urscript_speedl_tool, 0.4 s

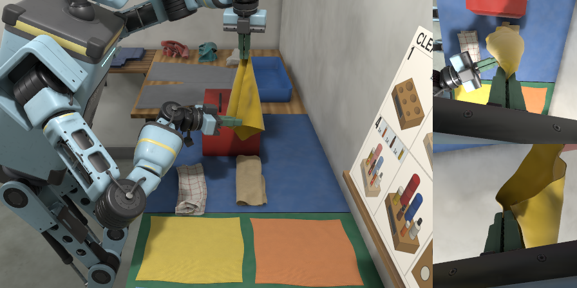R 60 560 1148, 91 22 35, -35 -1 94, 2. L 78 362 1176, 2 99 14, 99 1 -17, 2. Base. Camera 769, 0 48 87, 100 0 0

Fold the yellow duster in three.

speedl(in_tool([-0.004, -0.015, -0.009, -0.35, -0.07, -0.06]), a=5) # right
rq_move(254) # right
speedl(in_tool([0.002, -0.004, 0.009, -0.06, 0.00, 0.43]), a=5) # left
rq_move(255) # left
set_base([0.000, 0.000, 0.000])
